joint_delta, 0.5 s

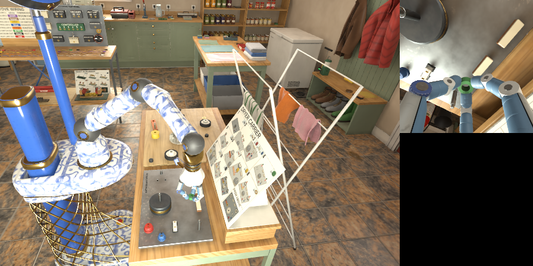R joints 9 49 -53 79 39 73 -67, 478 -339 108, -1 1 -100, 100 5 -1, 17, tips 0 -17 146, 13 8 145, -14 8 145. Torso joints 527. Base. Camera 370 -982 837, 16 81 -56, 98 -17 4

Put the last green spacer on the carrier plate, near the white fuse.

R653608523244537599563485t500517491i481486488m519487487 B500500500
